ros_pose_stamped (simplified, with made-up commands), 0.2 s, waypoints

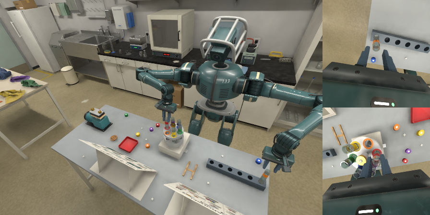R 385 -216 250, 18 0 -98, 0 -100 0, 23. L 418 376 182, 0 0 -100, -1 -100 0, 36. Base. Camera 1017 163 943, -66 -42 -63, -49 87 -8
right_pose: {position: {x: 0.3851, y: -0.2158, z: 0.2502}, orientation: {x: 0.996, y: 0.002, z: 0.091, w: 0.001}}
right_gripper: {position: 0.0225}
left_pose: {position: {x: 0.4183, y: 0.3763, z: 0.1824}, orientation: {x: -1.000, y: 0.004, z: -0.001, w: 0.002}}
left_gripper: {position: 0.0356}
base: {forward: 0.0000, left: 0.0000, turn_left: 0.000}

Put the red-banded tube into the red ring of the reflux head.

right_pose: {position: {x: 0.3851, y: -0.2159, z: 0.2488}, orientation: {x: 0.996, y: 0.002, z: 0.092, w: 0.001}}
right_gripper: {position: 0.0147}
base: {forward: -0.0001, left: -0.0001, turn_left: 0.000}
